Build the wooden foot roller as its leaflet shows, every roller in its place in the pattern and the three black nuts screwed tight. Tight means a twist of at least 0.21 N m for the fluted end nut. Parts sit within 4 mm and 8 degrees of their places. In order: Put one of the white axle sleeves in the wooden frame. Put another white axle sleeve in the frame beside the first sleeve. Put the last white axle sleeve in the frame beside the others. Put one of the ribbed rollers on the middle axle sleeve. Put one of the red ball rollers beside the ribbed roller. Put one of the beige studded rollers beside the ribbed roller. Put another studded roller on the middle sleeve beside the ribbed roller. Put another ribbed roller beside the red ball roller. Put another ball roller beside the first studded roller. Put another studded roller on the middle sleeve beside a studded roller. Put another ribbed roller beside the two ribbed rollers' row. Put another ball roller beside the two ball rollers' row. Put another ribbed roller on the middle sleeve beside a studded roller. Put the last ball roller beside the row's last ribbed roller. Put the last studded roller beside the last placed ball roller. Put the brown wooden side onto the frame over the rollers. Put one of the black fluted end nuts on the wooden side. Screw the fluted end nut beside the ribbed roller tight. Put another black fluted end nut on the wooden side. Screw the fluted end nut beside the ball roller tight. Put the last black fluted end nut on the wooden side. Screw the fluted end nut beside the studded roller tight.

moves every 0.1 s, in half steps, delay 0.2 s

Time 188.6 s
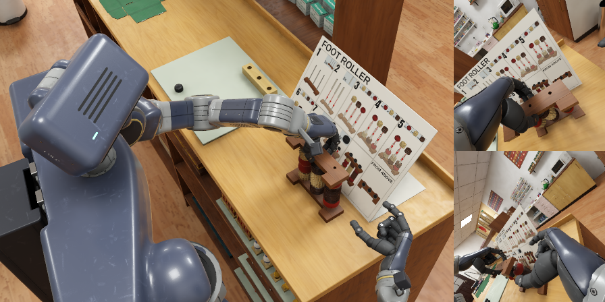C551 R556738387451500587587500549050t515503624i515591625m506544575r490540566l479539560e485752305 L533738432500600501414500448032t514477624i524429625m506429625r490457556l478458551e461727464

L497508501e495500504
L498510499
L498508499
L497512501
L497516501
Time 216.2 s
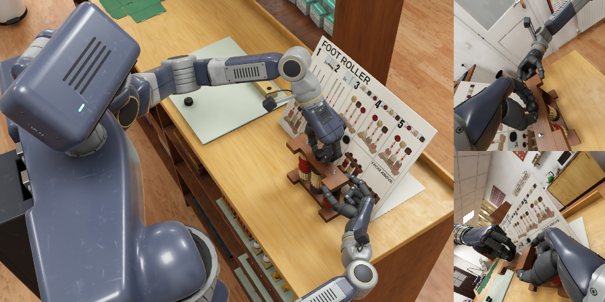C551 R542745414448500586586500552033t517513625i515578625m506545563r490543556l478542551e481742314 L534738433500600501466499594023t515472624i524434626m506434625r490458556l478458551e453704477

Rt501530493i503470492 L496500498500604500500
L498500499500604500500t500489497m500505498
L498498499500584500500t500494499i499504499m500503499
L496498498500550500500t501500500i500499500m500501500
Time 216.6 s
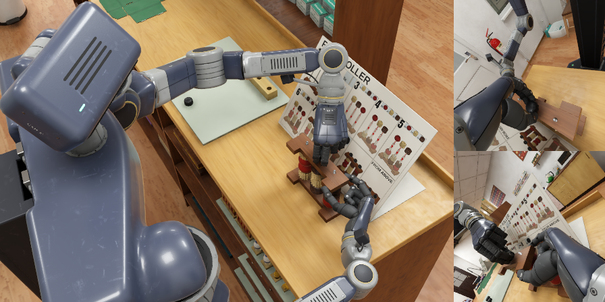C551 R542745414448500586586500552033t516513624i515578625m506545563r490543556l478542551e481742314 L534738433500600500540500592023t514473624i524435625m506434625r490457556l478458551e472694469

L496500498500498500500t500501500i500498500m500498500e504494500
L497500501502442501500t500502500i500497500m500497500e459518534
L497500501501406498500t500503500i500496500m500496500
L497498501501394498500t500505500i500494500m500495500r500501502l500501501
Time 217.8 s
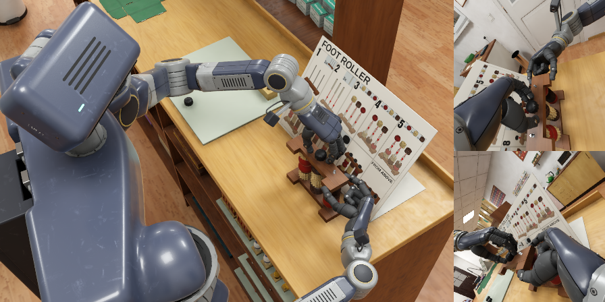C551 R541745414448500586586500552033t515514624i515578625m506545563r490543556l478542551e481742314 L533738433500600500404500528037t514480625i524427626m506427625r490459564l478460559e444710478

L499500497500396500500r500501501
L498498499502394501500r500501501e565512456
L500498500502392501500t501494500i500506500m500505500
L500500500502392501500e584498439
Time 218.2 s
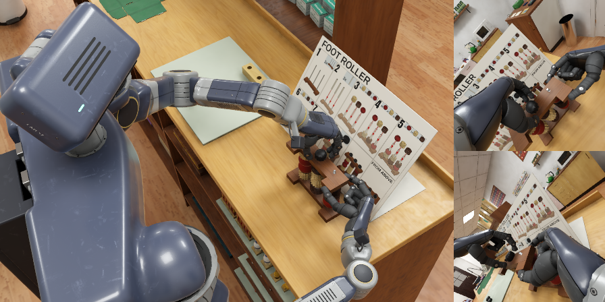C551 R542745414448500586586500552033t515514624i515578625m506545563r490543556l478542551e481742314 L534738433500600500412500453037t514480625i524427626m506428625r490460566l478461559e452714471

L496502498502406501500t500494500i500506500m500505500
L496500498504446502500t500498500i500504500m500505500
L496500498t501494498i499503499m500502499r500500499
Lt502485496i499506498m500505498r500500497l501500498
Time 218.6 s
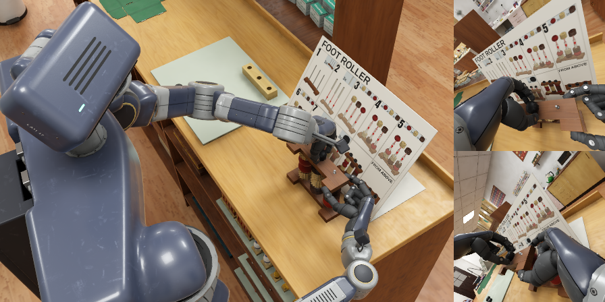C551 R542745414448500586586500552033t515514624i515578625m506545563r490543556l478542551e481742314 L534738433501600500448500415026t514475625i524434626m506433625r490460566l478461559e465714460

Lt503478493i498509497m499508496
L497498501500512500500t503477493i498511497m499510496r500500497l501499497
L499498502500552500500r500500497
L497498501500586500500t502477492i499513496m500511496l500500498e436498559
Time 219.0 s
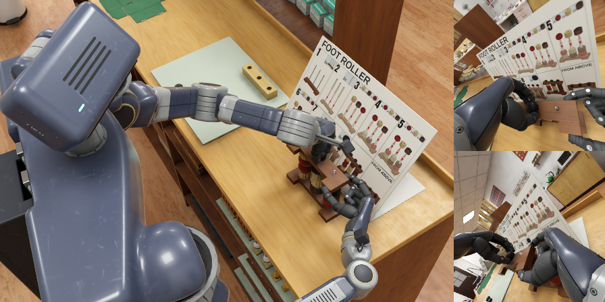C551 R542745414448500586586500552033t515514624i515578625m506545563r490543556l478542551e481742314 L534738433500600501446500416023t515472624i523435625m506434624r491460563l479460557e465714460

L496500500500600500500t501478493i499512497m500510497r500500497l500500498
L497498501500604500500t500479493m500509497l500500498
L498498499499606502500t500480494i498510497m500508497r500500497l500499498e436482550
L498500499499604502500t500482495m500507497l500499498
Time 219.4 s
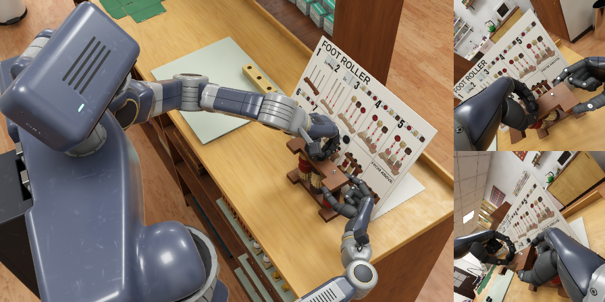C551 R541745414448500586586500552033t515514624i515578625m506545563r490543556l478542551e481742314 L534738433500600501404500471022t516472624i524435625m506435625r491460560l479460554e451714472

L498500499498602499500t500484495i499509497r499499498l500499498
L498498499498600499500t499485496i499508498m500506498l500499498
L498498499497598501500
L498500499497600501500i499508498r500499499
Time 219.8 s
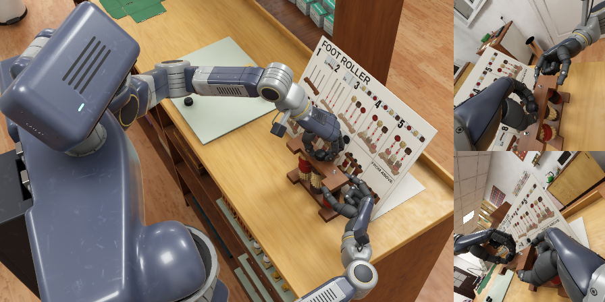C551 R542745414448500586586500552033t515514624i515578625m506545563r490543556l478542551e481742314 L534738433500600501411499545023t515472624i524435625m506435625r490459557l478459552e444708479

L498498499498602499500
L498498499500602500500
L498500499499604502500t499486496m500506498r500498499e585456473
L498500499499604502500
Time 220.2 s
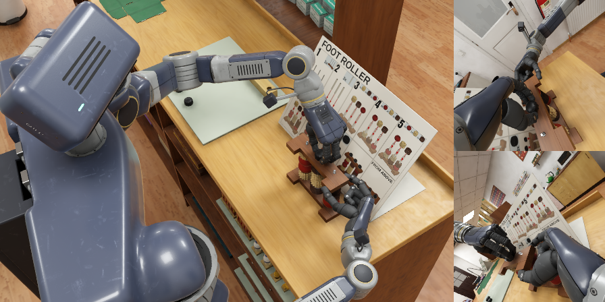C551 R542745414448500586586500552033t515514624i515578625m506545563r490543556l478542551e481742314 L534738433500600501465499594023t515472624i524435625m506434625r490459556l478458551e455702477

L498498499500604500500t499487497i499507498
L499498497500598500500t500490497i499506498m500505498
L499498497500568500500t500497499i500502499m500502499e558462456
Lt500501500i500499500m500499500r500501500
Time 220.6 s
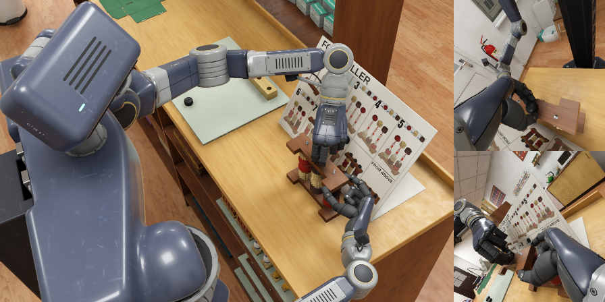C551 R542745414448500586586500552033t515514624i515578625m506545563r490543556l478542551e481742314 L534738433500600500546500589023t515473624i524435625m506434625r490457556l478458551e474692468

L496500500501470498500t500501500i500497500m500497500
L497500501503420499500t499502500i500496500m500496500
L497500501500398500500t500503500i500496500m500495500e418544554
L497498501498394499500t500505500i500495500m500496500r500502503l500502504
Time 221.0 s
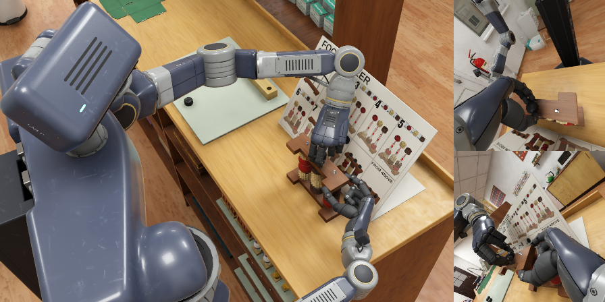C551 R542745414448500586586500552033t515514624i515578625m506545563r490543556l478542551e481742314 L534739433500600501516499599029t515475624i524431625m506431625r490458556l478458551e470694471

L496498498499394497500t500504500r500501506l500501503
L497498496501394498500t500502500i500498500r500501505l501502506e419536527
L499498497500396500500l500500503
L499500497498398499500r500500502l500500503e451540498
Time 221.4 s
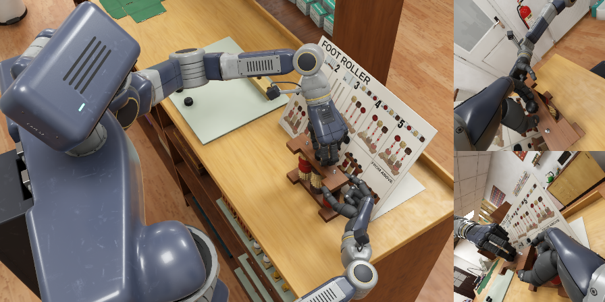C551 R542745414448500586586500552033t515514624i515578625m506545563r490543556l478542551e481742314 L533739433500600501448499586037t514479624i524427625m506428625r490459561l478460555e451703479

L497500496499400497500r500500502l500500502e468548483
L496498498501400498500
L498498499500398500500r500500502
L499500497500396500500r500500502l500500501
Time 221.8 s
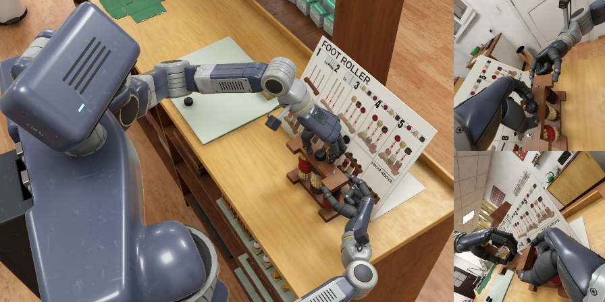C551 R542745414448500586586500552033t515514624i515578625m506545563r490543556l478542551e481742314 L533738433500600501402500518037t514479624i524427625m506428625r490459563l478460558e444711477

L499500497500394500500r500500502
L498500499502392501500t501497500i500502500m500502500l501501501e574500456
L498500499502392501500t501495500i500504500m500504500e585486453
L498500499502396501500i500504500
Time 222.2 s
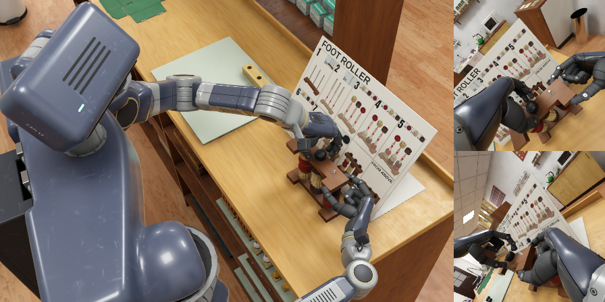C551 R542745414448500586586500552033t515514624i515578625m506545563r490543556l478542551e481742314 L534738433500600499413500451036t515479624i524428625m506428625r490460565l478461559e454715468

L496500498502430501500t500496500i500504500m500504500
L496502498503472504500t500501500i500504500m500504500
Li500504500m500504500
Lt501489498i499504499m500503499r500500499l500500499
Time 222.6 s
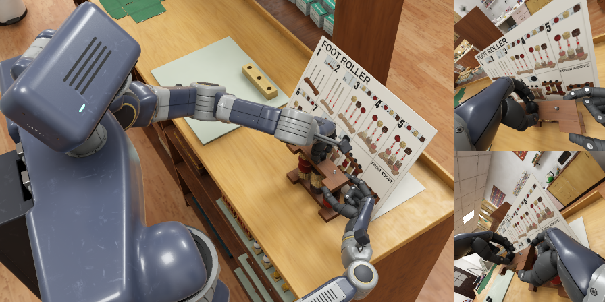C551 R542745414448500586586500552033t515514624i515578625m506545563r490543556l478542551e481742314 L534738433500600500449500414027t515475624i524434625m506433625r490460566l479461560e465714460

L496500498500502500500t501482495i499506498m500506497r500500497l500500497
L498498499500534500500t501482495l501500497e478496527
L497498501500576500500t502483495i499508498m500508497r500500497
L497498501500598500500t502481494i499509497m500509496r500500497l501499497
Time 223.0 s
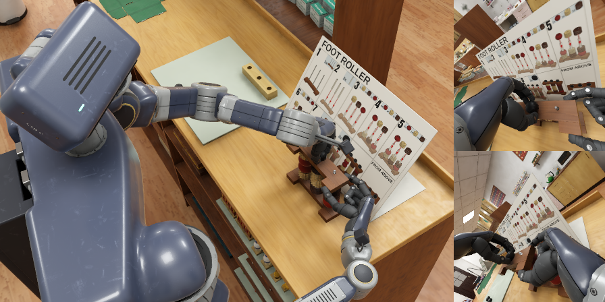C551 R542745414448500586586500552033t515514624i515578625m506545563r490543556l478542551e481742314 L534739433500600500434500425023t515472624i524434625m506434624r490460563l479461557e464714462

L497498501500604500500t502479493i498511497m499510496e425492557
L498498499500604500500t501476492m499511496r500500497l500500498
L498498499500604500500t501474491i498512496r499500497l500500498
L498498499500602500500i499514496m500513496l500500498
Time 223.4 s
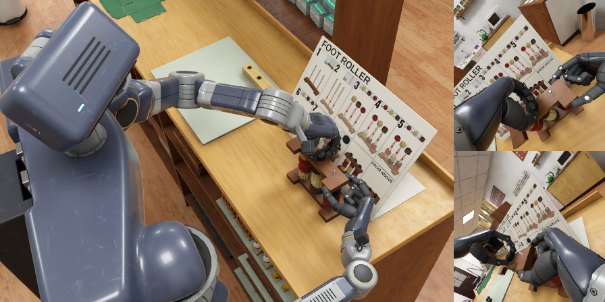C551 R542745414448500586586500552033t515514624i515578625m506545563r490543556l478542551e481742314 L533739433499600501400499492022t516471624i523434625m505435624r491460560l479461554e449712474

L498498499497600501500t500476492i499513496m500512496r500499498l500499498
L498498499497600501500t500478493m500511496
L498498499498600499500t500480493i498511497m500510496r500499499l500499499
L498498499498600499500t499483495i499509498m500508497r499499499l500499499
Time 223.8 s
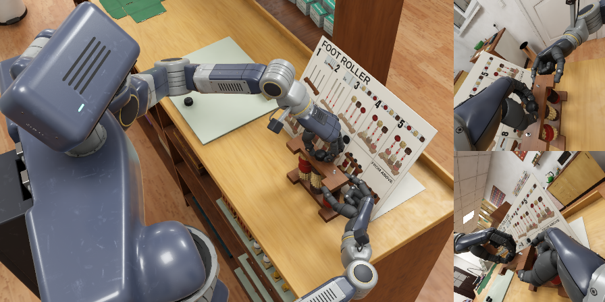C551 R542745414448500586586500552033t515514624i515578625m506545563r490543556l478542551e481742314 L533739433500600501422499562022t516472624i524435625m506435625r490459557l479460552e445707479

L498498499499602502500t499484495e566464488
L498498499499604502500t499485496i499508498m500507497r500499499l500499499
L498498499500604500500t500486496r500498499
L498498499500604500500t500487497i499507498m500507498e591452454
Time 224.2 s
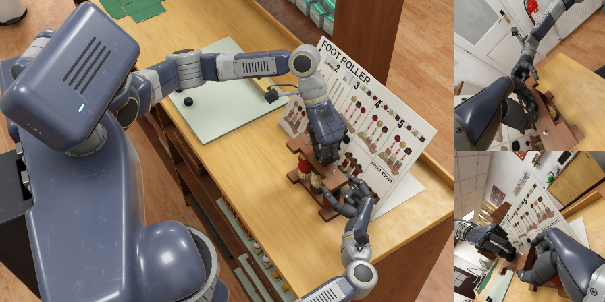C551 R542745414448500586586500552033t515514624i515578625m506545563r490543556l478542551e481742314 L534739433500600501477499597022t515472624i524435625m506434625r490458556l478459551e458700477

L498498499500602500500t500488497m500506498
L499498497500580500500t500494499i500503499m500503499r500501500
L496498498500546500500t500500499i500499500m500500499
L496500498500494500500t500501500i500498500m500498500e498498504
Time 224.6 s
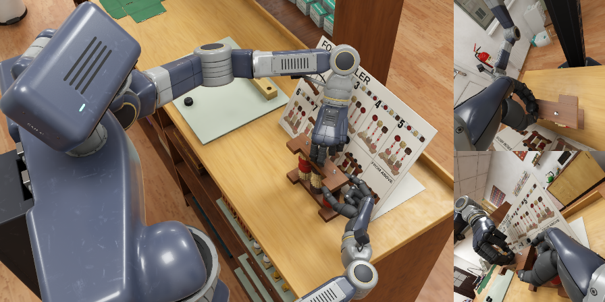C551 R542745414448500586586500552033t515514624i515578625m506545563r490543556l478542551e481742314 L534739433500600500546500589023t516473624i524435625m506435625r490457556l478458551e475691467

L497500501503438499500t499502500i500497500m500497500e454522539
L497500501501404498500t499503500i500496500m500496500
L497500501501394498500t500505500i500495500m500495500r500501502l500501502e410546551
L497498501500392500500t500504500r500501506l501502505
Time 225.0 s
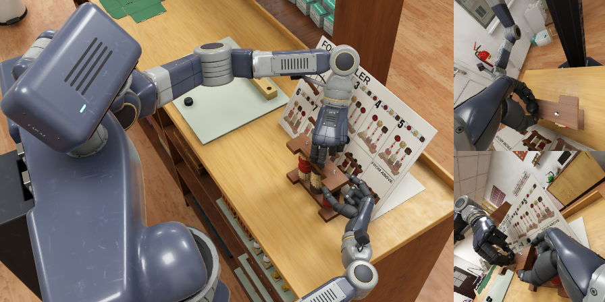C551 R542745414448500586586500552033t515514624i515578625m506545563r490543556l478542551e481742314 L534739433500600501514499599029t515476624i524431625m506432625r490458556l478458551e467695472

L498498499498394499500r500501506l500501504
L499498497499396497500r500501503l501502503e426530523
L497498496499398497500r500500502l500501504e441530509
L497498496499398497500r500500502l501501504e460544490
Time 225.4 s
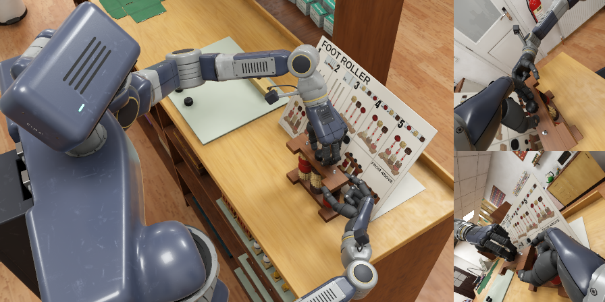C551 R542745414448500586586500552033t515514624i515578625m506545563r490543556l478542551e481742314 L534739433499600501439499579037t515479624i524428625m506428625r490459562l478460555e449703480

L499498497500398500500r500500502
L498498499500398500500r500500502
L499500497501398498500r500500502
L499500497500394500500r500500502
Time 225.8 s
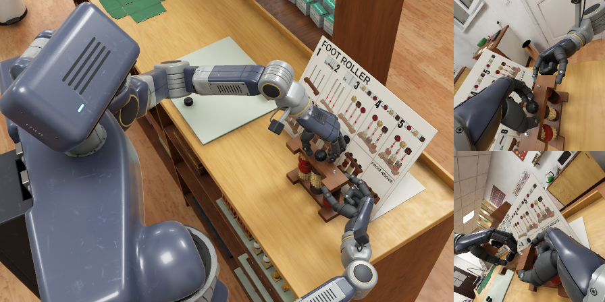C551 R542745414448500586586500552033t515514624i515578625m506545563r490543556l478542551e481742314 L533739433500600500400500506037t515480624i524428625m506428625r490459564l479461559e444711477

L498500499502394501500
L498500499502394501500t500495500i500504500m500504500e581494451
L498500499502392501500
L498500499502412501500t500495500i500504500m500504500
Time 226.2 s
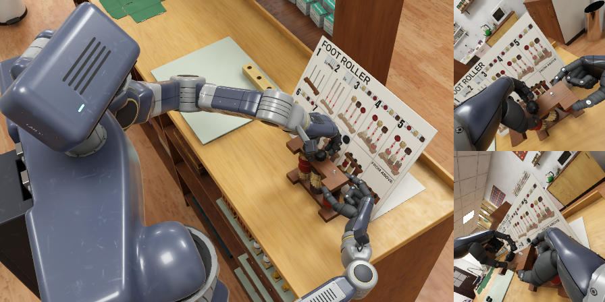C551 R542745414448500586586500552033t515514624i515578625m506545563r490543556l478542551e481742314 L534738433501600499426500433033t515477624i524430625m506430625r490460566l479461559e457714467

L496502498504456502500t500501500i500504500m500504500e537494470
L496500500503488504500t500501500i500504500m500504501
Lt500494499i499502500m500501500
Rt502530493 Lt502478494i498508498m500507497r500500498l500499498
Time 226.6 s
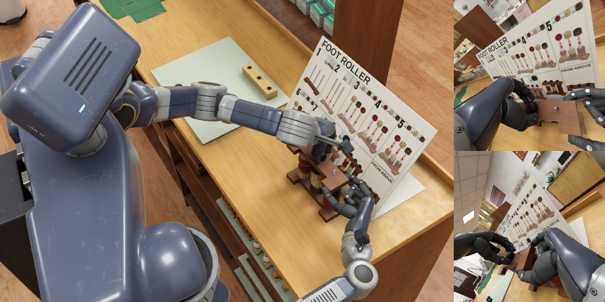C551 R542745414448500586586500552033t515514624i515578625m506545563r490543556l478542551e481742314 L534739433500600501449501414027t515476624i524434625m506434625r490460566l479461559e466713460

L498500499500504500500t503467488i498514495m500513494r500500497l500500497
L498500499500538500500i498515495m500513494l501500497
L499498502500580500500t503472490m500513495r500500497l501499498e444500553
L497498501500600500500t503474491i498514496r500500497l501499498
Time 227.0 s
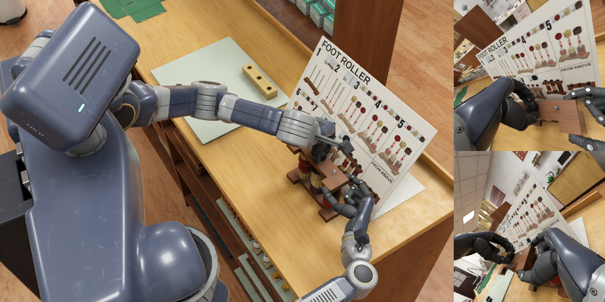C551 R542745414448500586586500552033t515514624i515578625m506545563r490543556l478542551e481742314 L534739433500600501439500421022t515471624i524435625m506435624r490460563l479461557e464714462

L497498501500604500500t502477492i499512496m499511496l500500498e425490557
L498500499500604500500t501480494i499509497m499508497r500500497l500500498
L498500499498602499500t501483495i499508498m500506498l500500498
L498498499497602501500t501485496r500499497l500499498
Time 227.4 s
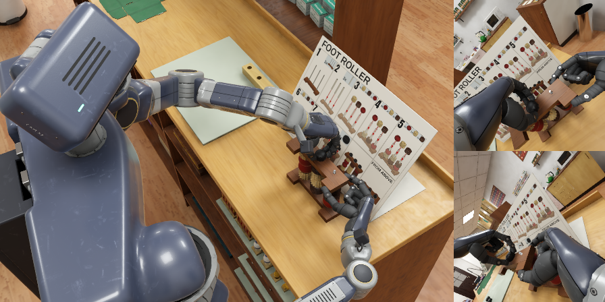C551 R542745414448500586586500552033t515514624i515578625m506545563r490543556l478542551e481742314 L533739433500600501400500494022t515472624i524435625m506435625r490460559l479460554e448712474

L498498499499600502500t500486496i499507498m500506498l500499498
L498500499498598499500t500487497
L498500499498598499500m500506498r499499499l500499499
L498498499499602502500t500486496r499499499
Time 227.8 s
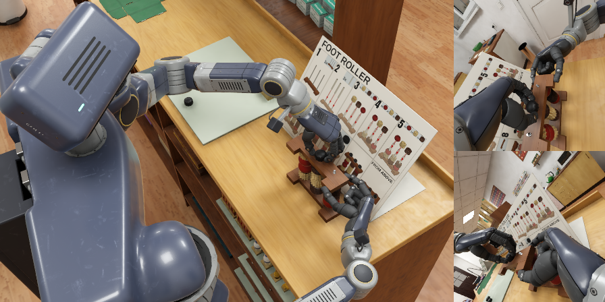C551 R542745414448500586586500552033t515514624i515578625m506545563r490543556l478542551e481742314 L534739433500600501422499563023t515472624i524434625m506435625r490459557l479459551e445706480

L498498499499604502500e572464485
L498500499499604502500
L499500497499604502500
L497498496500604500500t500485496i498509498m500507498r500499499e591452454
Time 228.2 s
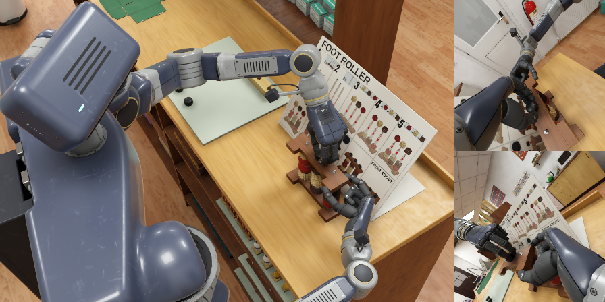C551 R542745414448500586586500552033t515514624i515578625m506545563r490543556l478542551e481742314 L534739433500600501488499599023t515472624i524434625m506434625r490458556l478458551e458699477

L496498498500602500500t500486496i499508498
L498498499500578500500t500494498i500503499m500503499
L498498499500542500500t501500500i500499500m500499500r500501500
L496500498500488500500t500501500i500498500m500498500
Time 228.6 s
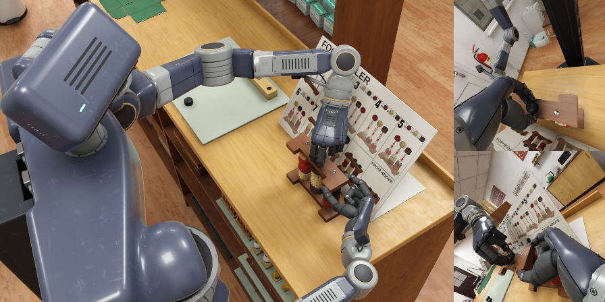C551 R542745414448500586586500552033t515513624i515578625m506545563r490543556l478542551e481742314 L534739433500600500547500588023t515472624i524434625m506434625r490457556l478458551e475691467

L496500500500432500500t500502500i500497500m500497500e450524541
L496500500501402498500t500503500i500496500m500496500
L497498501501394498500t500505500i500495500m500495500r500500503l500501501
L498498499498392499500i500497500r500501504l500502505e412542541
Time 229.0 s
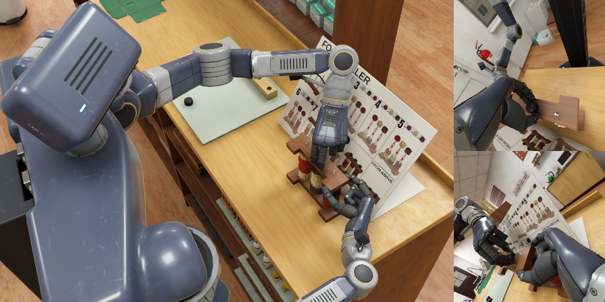C551 R542745414448500586586500552033t515514624i515578625m506545563r490543556l478542551e481741314 L534739433500600501502499600031t515476624i524430625m506430625r490458556l478458551e466695473

L498498499498394499500r500499505l500501504
L499498497501396498500t500501500r500501505l500501503
L497498496501398498500r500501505l500500502e444542502
L497498496499400497500
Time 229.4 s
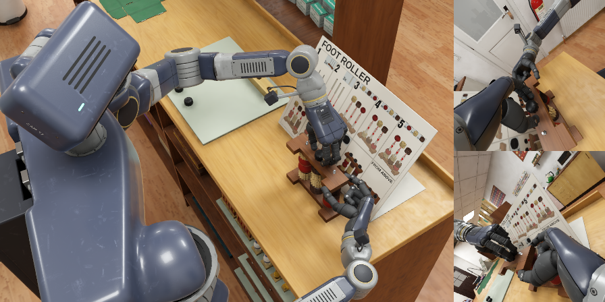C551 R542745414448500586586500552033t515514624i515578625m506545563r490543556l478542551e481742314 L534739433499600502430498572037t515479624i524428625m506428625r490459563l478460556e449703480

L499498497498402499500r500500502l501500502
L499498497500402500500r500500501
L499500497500398500500r500500501l500500502
L498500499501394498500l500500502
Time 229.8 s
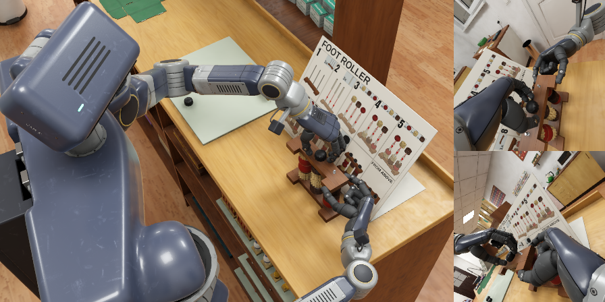C551 R542745414448500586586500552033t515514624i515578625m506545563r490543556l478542551e481742314 L533739433499600500400499506037t515479624i524428625m506427625r490460566l479460558e444710477

L498500499503394499500
L499500497502394501500t500495500i500505500m500505500l501501501e582498449
L498500499502394501500
L498498499502414501500t500495500i499505500m500505500e570492447
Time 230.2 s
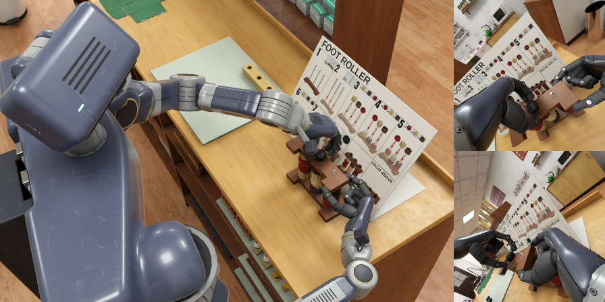C551 R542745414448500586586500552033t515514624i515578625m506545563r490543556l478542551e481742314 L534739433501600500426500433032t515477624i524430625m506430625r490460566l479461560e457714467

L496500498501454503500t500501500i499505500m500505500
Lt501492498i499504499m500504499r500500499l500500499
Lt502479494i499509497m500509496r500500497l500500498
Lt503467488i498514495m499514493l501500497
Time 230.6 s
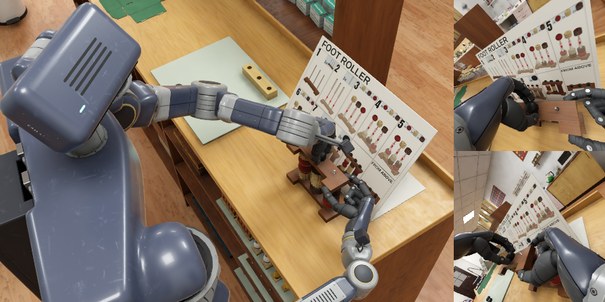C551 R542745414448500586586500552033t515513624i515578625m506545563r490543556l478542551e481742314 L534739433500600500449500414024t515474624i523435625m506434625r490460566l479461559e466713461

L498500499502520501500t503470489r500500497
L497500501500560500500i498515495r500500497l501499497
L497500501500592500500t502473490i498514496m500513495r500500497e431498560
L497500501500602500500t502475491i499513496m500511495r500500497l500500498
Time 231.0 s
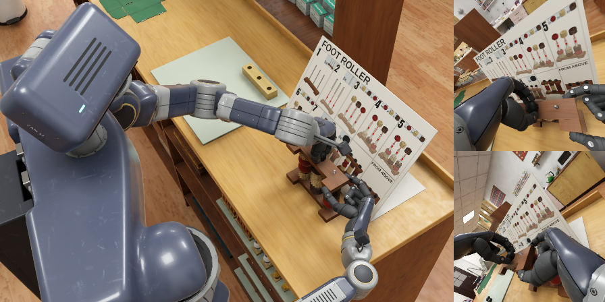C551 R542745414448500586586500552033t515514624i515578625m506545563r490543556l478542551e481742314 L534739433500600500433500426022t515472624i523435625m506435624r490460562l479461556e462714464

L497500501500604500500t501478493i499511497m500510497r500500497l500500498e429486555
L497500501500604500500t501481494i499510497m500509497l500500498
L498500499500604500500t500483495i498509497m500508497r500499498l500499498
L498500499497602501500t500485496i499508498m500508497r500499498
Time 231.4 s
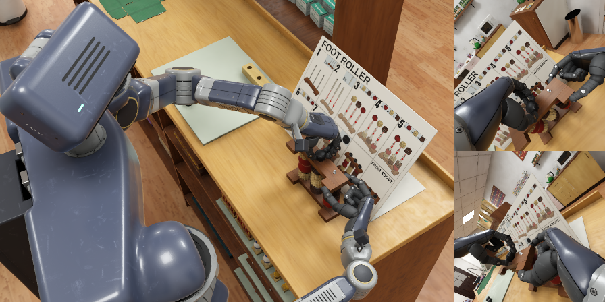C551 R542745414448500586586500552033t515514624i515578625m506545563r490543556l478542551e481742314 L533739433499600501400499503022t516472624i524435625m506435625r490460559l479460553e447711476

L497500501497600501500t500487496m500507497l500499499
L499500502498598499500t500486496m500507498r499499499l500499499
L500500500500598500500t500485496
L498500499499602502500t500483495i498509497m499509497r500499499l500499499
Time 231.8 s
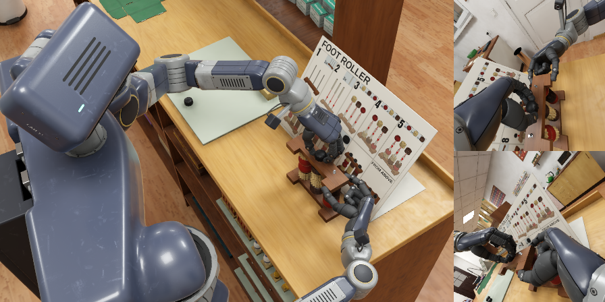C551 R542745414448500586586500552033t515514624i515578625m506545563r490543556l478542551e481742314 L533739433500600501423499563023t515472624i524435625m507435625r490459557l479459552e446705480

L498500499499604502500r500498499e575464479
L498500499497604501500
L498500499499604502500t500482495
L498498499500606500500t500481494i499510497e593450446
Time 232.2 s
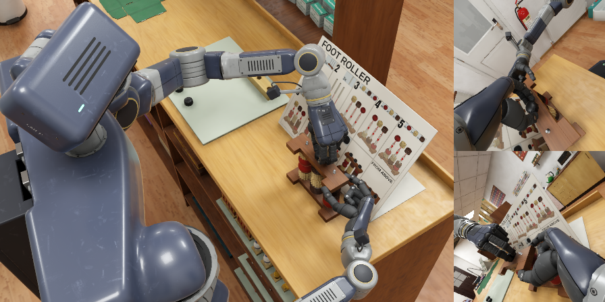C551 R542745414448500586586500552033t515514624i515578625m506545563r490543556l478542551e481742314 L533739433500600501488499599022t515472624i523435625m506435625r490457556l478458551e460698476

L499498497500594500500t500488497i499507499m500506498
L499498497499562502500t500497500i500502500m500502500
L498500499499518502500t500501500i500499500m500499500
L496500498502460501500t499502500i500498500m500497500
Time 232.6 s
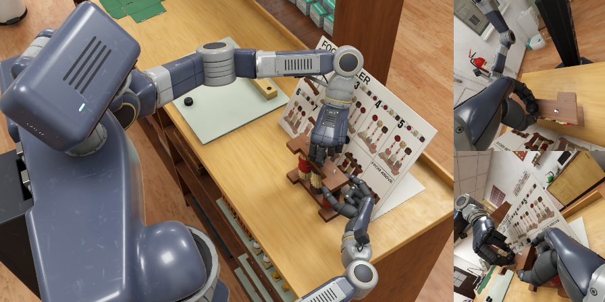C551 R542745414448500586586500552033t515514624i515578625m506545563r490543556l478542551e481741314 L534739433500600500550500587023t516473624i524434625m506435625r490457556l478458551e476690466

L496500498503414499500t499503500i500497500m500496500e433534552
L497500501500398500500t500504500i500495500m500495500r500501501l500500501
L496498500498394499500t500504500m500496500r500503503l500502504
L496498498499394497500i500497500m500497500r500502507l500501503e414538537
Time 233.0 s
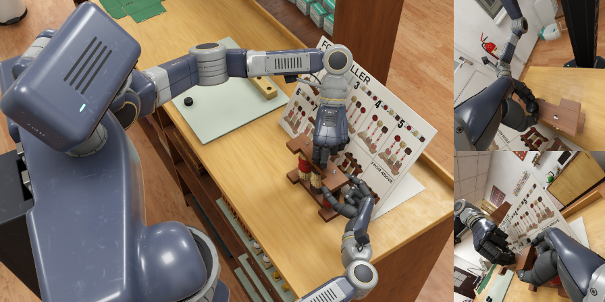C551 R542745414448500586586500552033t515513624i515578625m506545563r490543556l478542551e481742314 L534739433499600501492499600032t515477624i524430625m506429625r490458557l478458551e464696474

L499498497499394497500l501502505
L497498496498398499500i500499500r500500503l500500503
L497498496498400499500r500500502l500500503e456544492
L499500497500402500500m501500500r500500502l500500502
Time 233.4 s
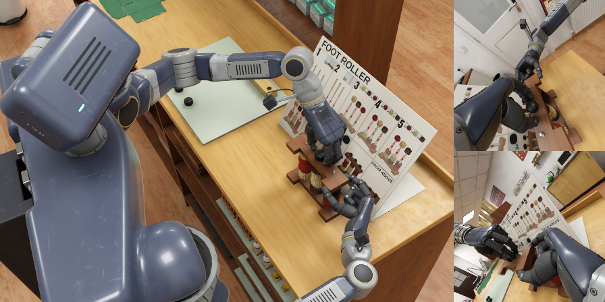C551 R542745414448500586586500552033t515513624i515578625m506545563r490543556l478542551e481742314 L533739433500600501424499565036t515479624i524428625m506427625r490459563l478460557e447704480

L499500497500402500500r500500502
L498500499500400500500r500500502
L498500499500396500500l501500501
L498500499502394501500
